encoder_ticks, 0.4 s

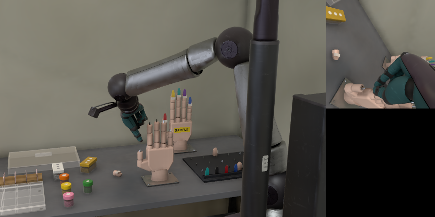R joints -34 20 4 92 -50 65 59, 519 175 158, -6 -42 -91, 99 -16 1, 0, tips 15 41 125, 17 52 126, 6 44 69, -10 41 61, -21 40 55. Torso joints 538. Camera -708 657 616, 88 -40 -27, -42 -91 1
1663,2274,2089,3096,1483,2785,2719,0,15,41,125,17,52,126,6,44,69,-10,41,61,-21,40,55,538

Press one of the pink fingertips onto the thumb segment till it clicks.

1658,2341,2072,3023,1506,2805,2823,16,15,25,124,15,69,126,6,44,74,-10,41,65,-21,39,58,538
